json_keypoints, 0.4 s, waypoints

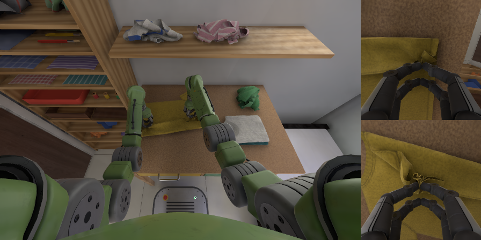R 601 -74 841, -4 -2 -100, -46 89 0, 0, tips 19 -9 144, 18 6 143, -18 5 142, -18 -5 142. L 532 215 831, -8 -1 -100, -12 99 0, 0, tips 18 9 145, 18 -5 143, -18 -5 143, -18 5 143. Base. Head 0 57. Camera 104 1 1547, 54 0 -84, 0 -100 0
{"right": {"points": [605.8, -71.6, 961.3, 605.2, -82.5, 841.4, 596.1, -64.7, 841.4], "thumb": [18.8, -9.4, 144.0], "index": [18.4, 5.8, 142.6], "middle": [-18.4, 4.9, 142.4], "ring": [-18.4, -4.9, 142.4]}, "left": {"points": [542.3, 216.0, 950.7, 531.1, 225.1, 831.2, 533.5, 205.2, 831.1], "thumb": [18.4, 9.2, 144.7], "index": [18.4, -5.5, 142.8], "middle": [-18.4, -5.2, 142.6], "ring": [-18.4, 4.5, 142.6]}, "base": [0.0, 0.0, 0.000], "head": [-0.001, 1.000]}

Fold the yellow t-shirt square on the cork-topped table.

{"right": {"points": [615.1, -69.7, 948.0, 614.3, -81.6, 828.2, 604.8, -64.0, 828.2], "thumb": [18.4, 9.5, 133.5], "index": [18.4, -19.6, 127.1], "middle": [-18.4, -19.2, 127.7], "ring": [-18.4, 19.3, 127.8]}, "left": {"points": [547.9, 217.6, 943.4, 535.3, 226.0, 824.0, 537.7, 206.1, 824.0], "thumb": [18.3, -11.0, 133.2], "index": [18.4, 19.7, 127.4], "middle": [-18.4, 20.8, 126.5], "ring": [-18.4, -21.3, 126.5]}, "base": [0.2, 0.1, 0.000]}
